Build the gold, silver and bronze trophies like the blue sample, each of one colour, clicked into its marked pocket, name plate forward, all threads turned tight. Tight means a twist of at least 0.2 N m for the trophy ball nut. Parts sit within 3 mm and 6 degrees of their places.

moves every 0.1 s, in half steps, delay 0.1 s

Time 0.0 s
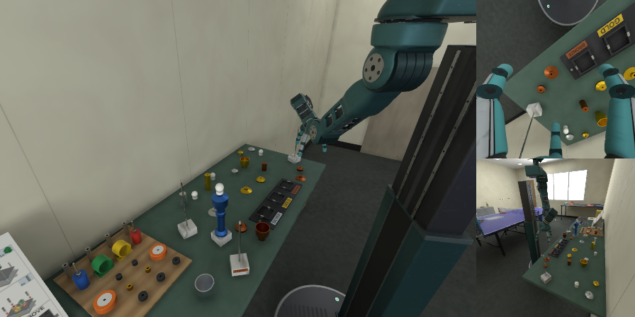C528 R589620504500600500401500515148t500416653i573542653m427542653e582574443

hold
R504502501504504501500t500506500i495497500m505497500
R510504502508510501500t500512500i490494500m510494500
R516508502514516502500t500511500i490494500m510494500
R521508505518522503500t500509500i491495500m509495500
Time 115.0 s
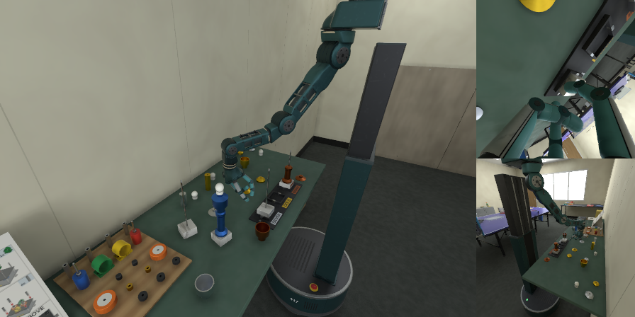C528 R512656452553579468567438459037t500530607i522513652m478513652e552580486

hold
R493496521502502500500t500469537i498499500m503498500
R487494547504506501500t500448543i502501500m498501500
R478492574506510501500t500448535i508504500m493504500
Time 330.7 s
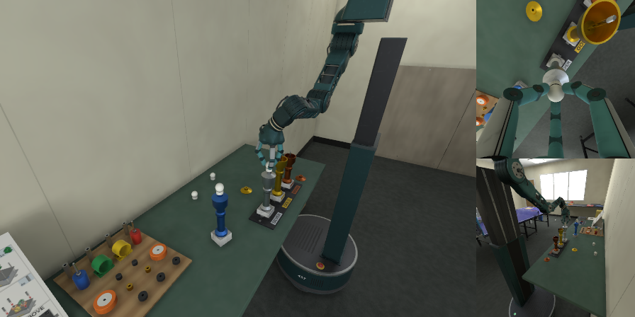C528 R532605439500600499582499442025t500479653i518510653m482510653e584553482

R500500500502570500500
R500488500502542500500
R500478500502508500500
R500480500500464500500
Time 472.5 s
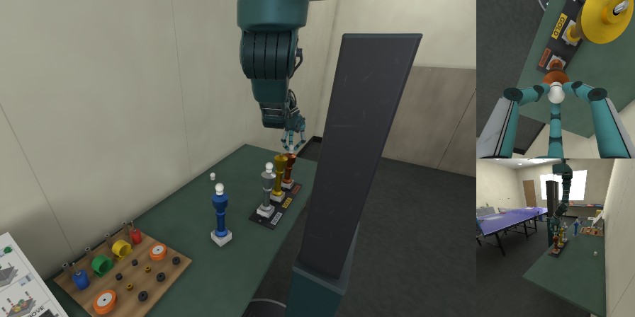C528 R566611491500600499418501557024t500482652i518511652m481511653e534557437

R496488497502414500500t500497502i496498500m504498498
R498500498500390500500i499499500m501500499
R500502500500386500500t500500499i501501500m499501501
R502502500500388500500
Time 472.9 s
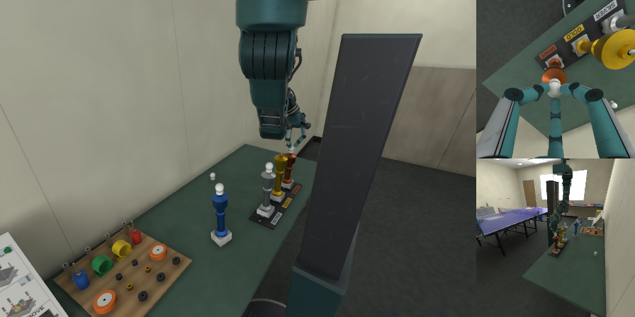C528 R565608491500600500400500500020t500480653i515509652m485508651e532564431

R502500498500388500500i502501500m498501501
R502500498500388500500
R500500498502396498500
R500500500502434498500
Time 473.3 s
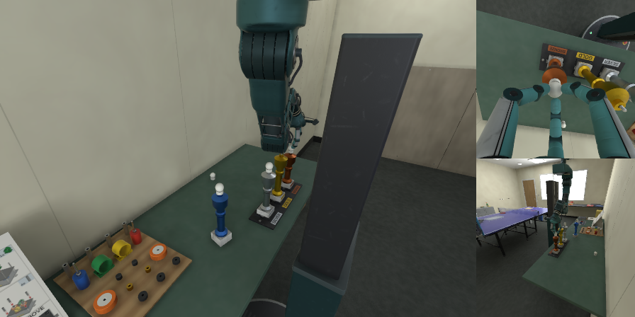C528 R566608491500600499431499428022t500480652i517510652m483510652e533572421

R500500500502474500500
hold
hold
hold
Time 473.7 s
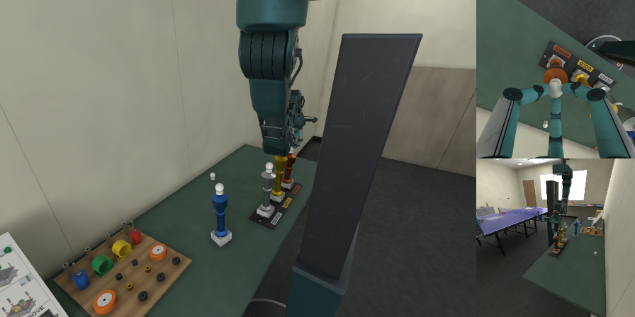C528 R566608491500600501447501415023t500480652i517510652m483510652e534574418

R500500498
R500508498
R500522498
R500524500498524500500
R498516498498568500500t500500501
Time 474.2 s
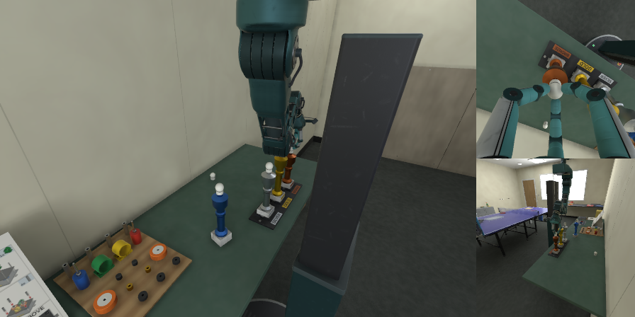C528 R566610491500600501446501416023t500480652i517510652m483510652e534574418

R498508498498600500500t500502501m502499500
R500506500500612500500t500504500i499499500m503498500
R500502500500614500500t500507498i498499500m505497499
R500500500498612500500t500509496i497498499m507496497
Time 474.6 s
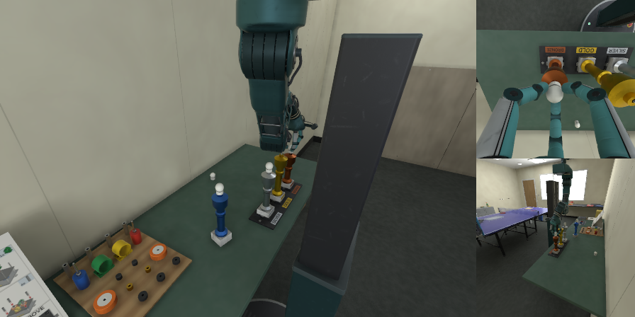C528 R566612491499600500408500461027t500478654i518510653m481511653e531571423

R500498500498612500500t500510495i496498499m508495496
R500496500498612498500
R498488498500590498500t500500499i499499499m502499499
R498474498500546498500i497498498m502499498
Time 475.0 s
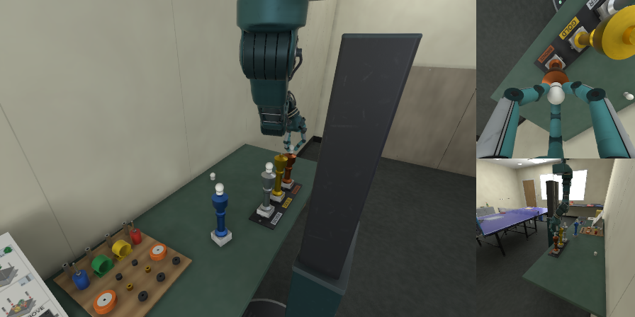C528 R566613491500600500408500540024t500481653i518511654m482510653e533560435

R498470498500488500500i495497496m504498497
R498480500500434500500t500501499i494497496m506497496
R498498498500400502500m501499500
R500502498500388500500t500500501i501501501m499501501
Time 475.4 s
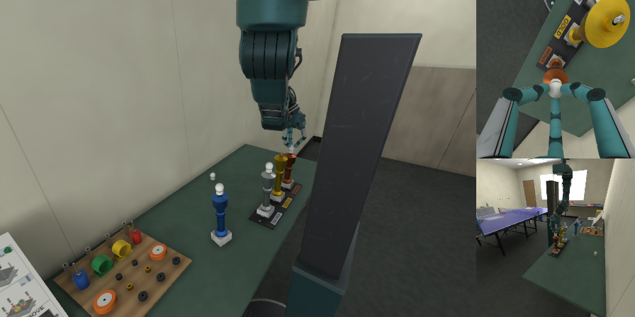C528 R566608491500600500408500539020t500480652i515508650m485509651e533559435

R502502500500388500500t500500501i503502503m498501502
R502500500500388500500m498501501
R500500498500388500500
R501500496502388500500
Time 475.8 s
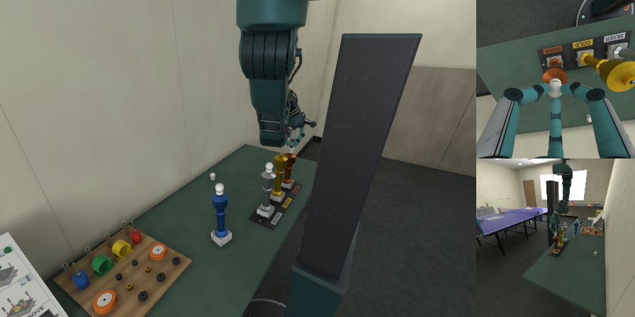C528 R566608492499600499408499461022t500480653i516509652m484509652e532570424

R502500498502412498500
R502500500502454498500
hold
hold
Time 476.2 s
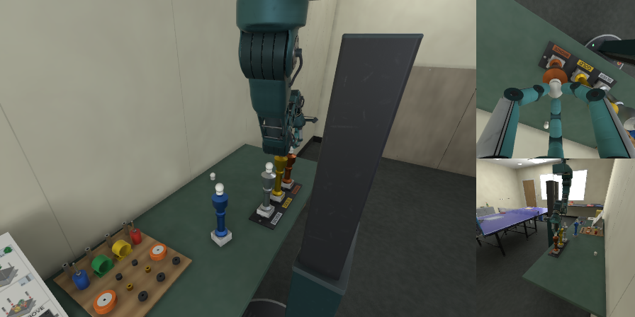C528 R566608491501600500446501416023t500480653i517510653m483510652e534574418

hold
hold
Rt500495500i505503500m495503500
Rt500494500
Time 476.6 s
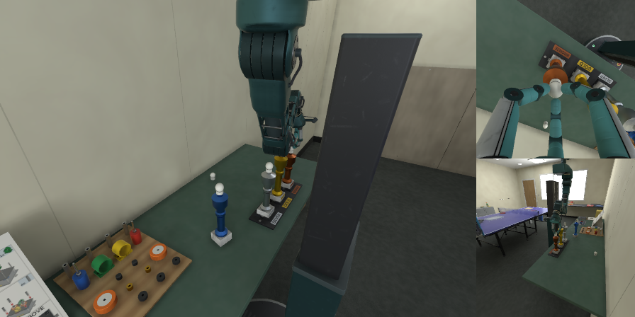C528 R566608491500600500447501415023t500480653i517510653m483510652e534574418

hold
hold
hold
hold
R500504500
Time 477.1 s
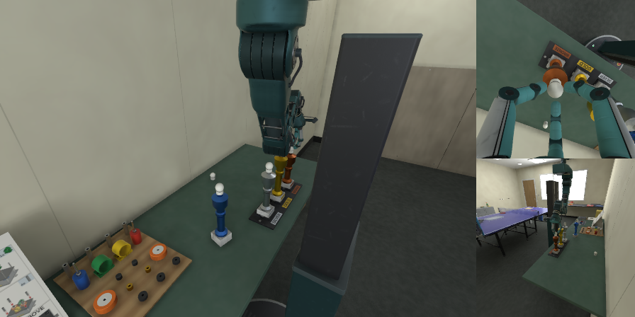C528 R566608491500600500446501416034t500474653i522513653m478513652e534574418

R500516498
R498520498
hold
hold
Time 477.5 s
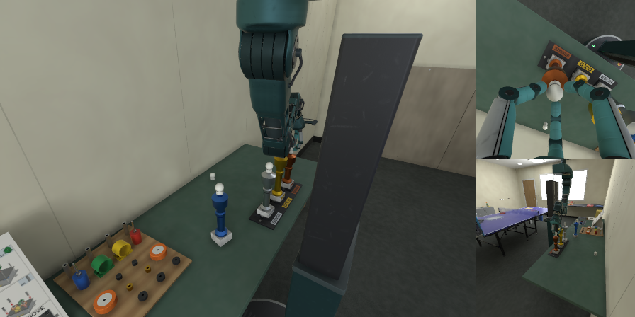C528 R566611491500600500446500416034t500474653i522513653m478513652e534574418

R500500500
hold
hold
hold
R502500502
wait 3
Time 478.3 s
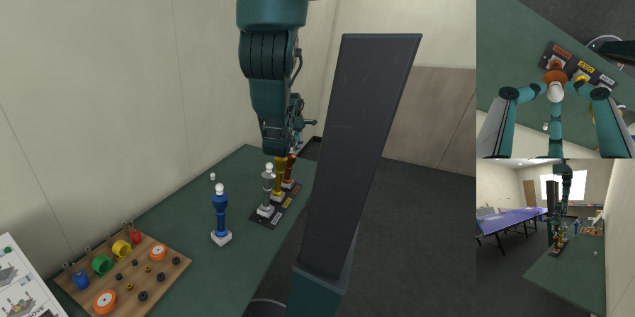C528 R566611492500600500446500416034t500474653i522513653m478513652e534574418

Rt500506500i495497500m504498500
hold
Rt500506500i495497500m504498500
Rt500501500i495497500m504498500
Rt500508496i490494495m509495496
Rt500516492i481489489m518490490
Rt500522488i474485482m525486483
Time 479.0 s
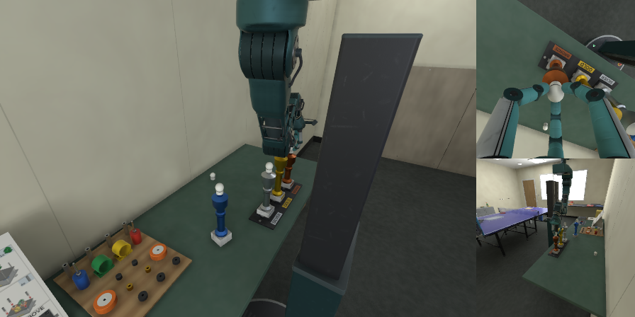C528 R566611491500600500446501416024t500480653i517510653m482511653e534574418

Rt500520489i475486483m524486484
Rm524486485
Rt500519490i476486484
R498498500500524500500
R498498500500566502500
R498500500500600502500
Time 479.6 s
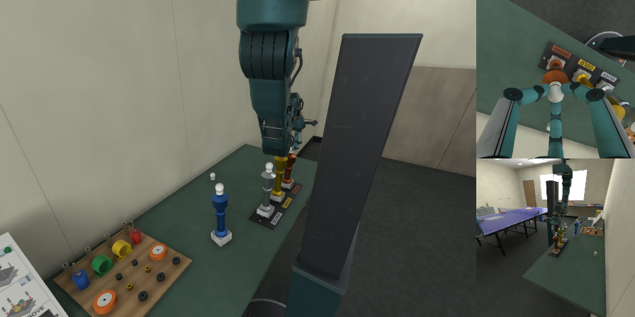C528 R566611491500600500437500423022t500481652i516509652m482510652e533574418

R498500500498612500500
R498498500498614498500
R498500502500614498500
R500500502500616500500
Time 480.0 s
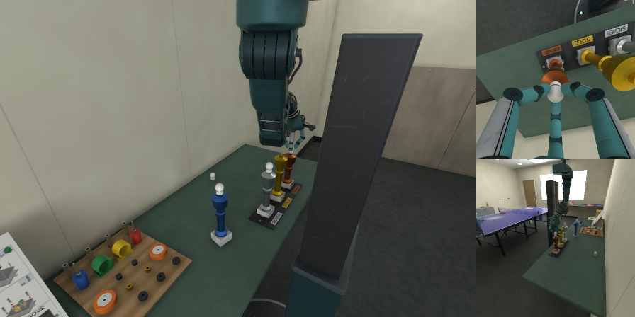C528 R566611491500600500401500490022t500481652i516509652m482510652e531569426

R500498502500616500500
R500498502498592500500
R500498502498548500500
hold
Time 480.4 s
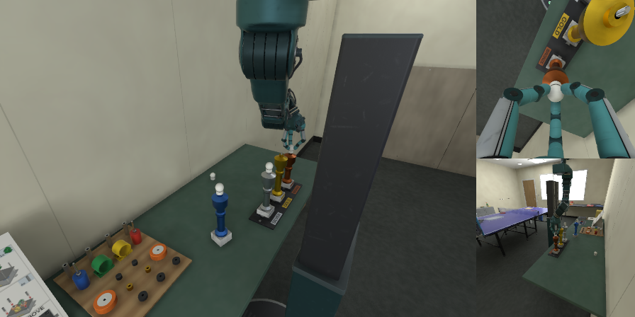C528 R566611491500600500417500555021t500482651i516509652m483510651e533557437

R502500500500504500500
hold
R502498502
R502494502
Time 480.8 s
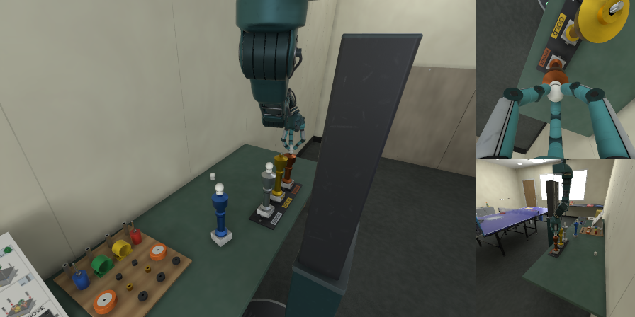C528 R566611491500600500418500557021t500482651i516509652m483510651e534556438

R502492502
hold
hold
Rt500509496i487493493m512493494
Rt500499500i499500500m501500500
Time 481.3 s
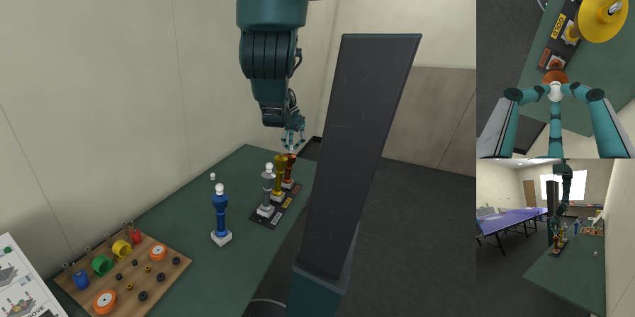C528 R566611491500600499418500557021t500482651i516509652m483510652e534556438

Ri501500500m499500500
Rt500499500i501501500m499501500
R500498500t500498500i501501500m498501500
Rt500497500i501501499m497502500
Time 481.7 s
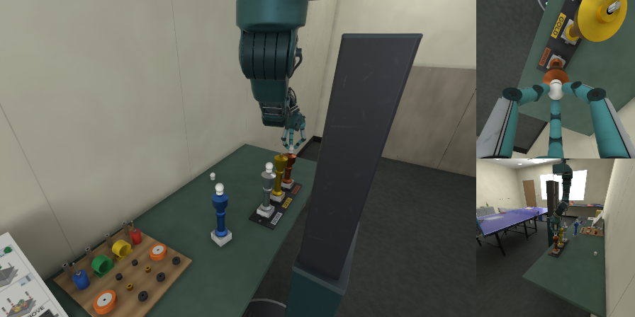C528 R566610492500600500418500558025t500480652i518510653m482510652e534555438

Rt500493500i507504499m494504500
Rt500493500
Ri505503500
Rt500497501
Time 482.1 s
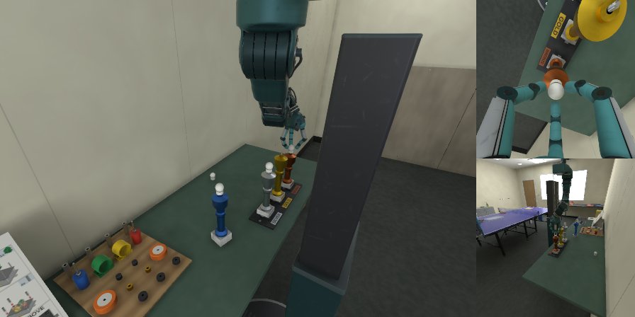C528 R566610492500600500418500558038t500473652i524514652m476514652e534555438

R500490500496500501500
R500472500490500502500
R497462504488498502500
R493466503488494502500m499500501
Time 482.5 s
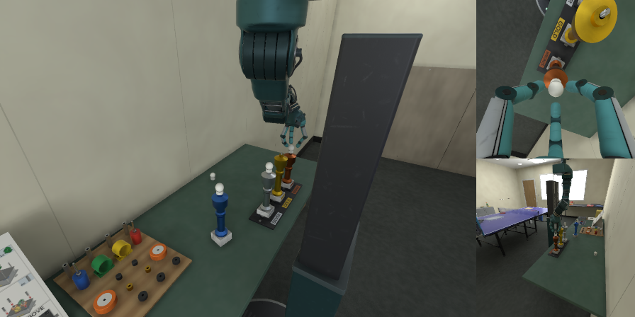C528 R566606491499600495418502558041t500471653i524514652m476514652e535553440

R485472506492486501500
R472474512496476501500
R457478514498468502500
R447484516498464502500
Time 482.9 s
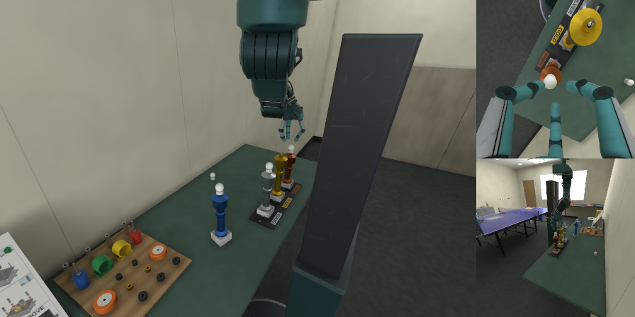C528 R562600493499599490412504547041t500471653i524514652m475515653e533549443

R441492517498462502500
R438496519499462504500
R437500517499462504500
R437502515499462504500
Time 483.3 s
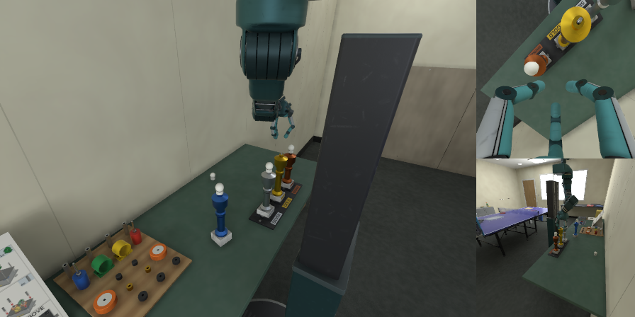C528 R549599497500599489402503521041t500471653i524514652m475515653e525552443

R437502515501462504500
R437502515501462504500
R435502514502460502500
R437502515502460502500
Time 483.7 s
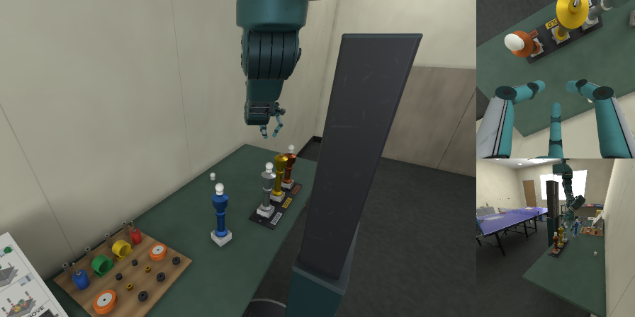C528 R534599500501599489401500489041t500471653i524514652m475515653e516556440

R437502513501462504500
R437502513501462504500
R437502513501462504500
R437502513502462502500
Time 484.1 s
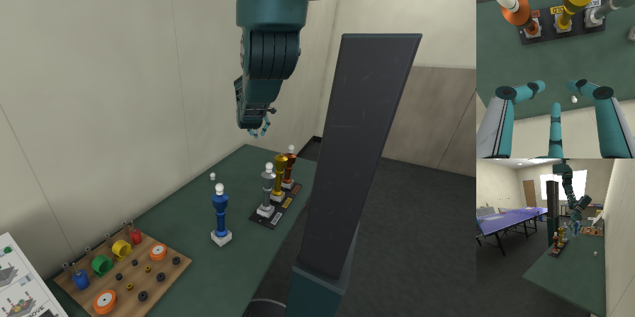C528 R523600503502599490406498465041t500471653i524514652m475515653e511557439

R437500513502462502500
R438502511502462502500
R438502511501462504500
R438502511501462504500
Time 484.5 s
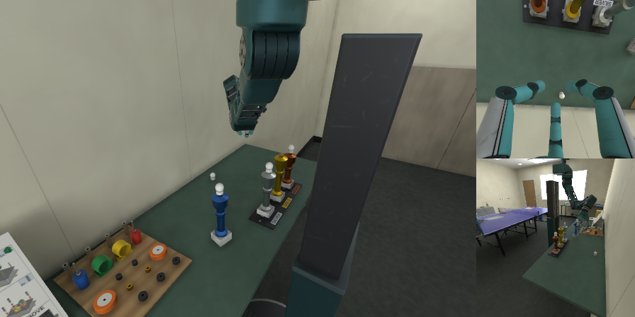C528 R508600506503600492422497438041t500471653i524514652m475515653e504559437

R438500511503462505500
R438500511504462503500
R438500511504462503500
R438500511502462502500
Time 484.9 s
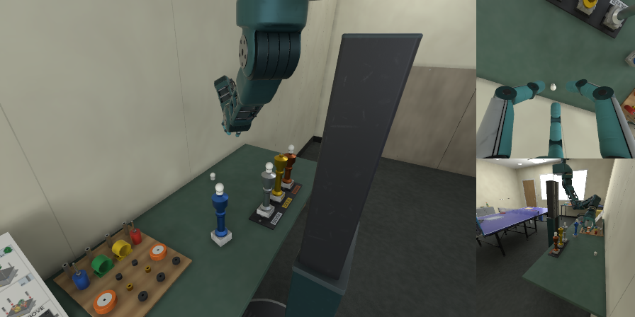C528 R497600508503600494439497421041t500471653i524514652m475515653e501559436

R438502509503460505500
R438500509503460505500
R438502509503462505500
R438500509504462503500
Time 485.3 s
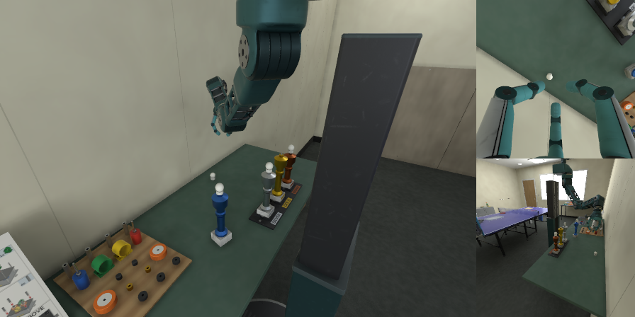C528 R483600510502600496464497407041t500471653i524514652m475515653e496559435

R440500507504464503500
R442500507504464503500
R450500506504470503500
R463500504504478503500
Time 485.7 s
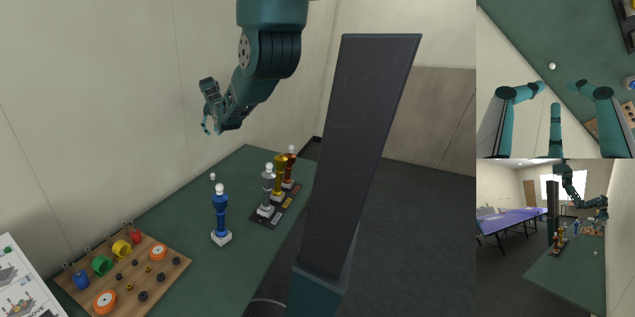C528 R471601511501600499490499400041t500471653i524514652m475515653e492557435

R477500503502486502500
hold
hold
hold
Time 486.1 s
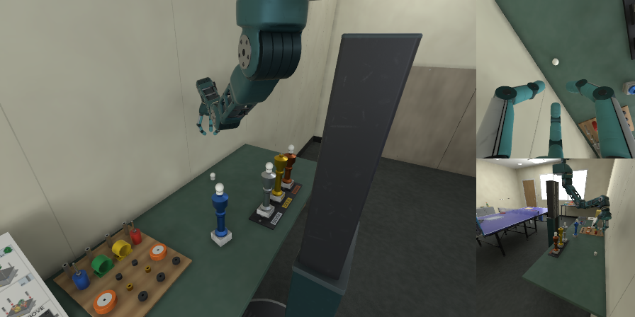C528 R467601512500600500499500400041t500471653i524514652m475515653e491557435

R500502500
R500510500e500512500
R500524500e500526500
R500536500e500538500
R500544500e500544498
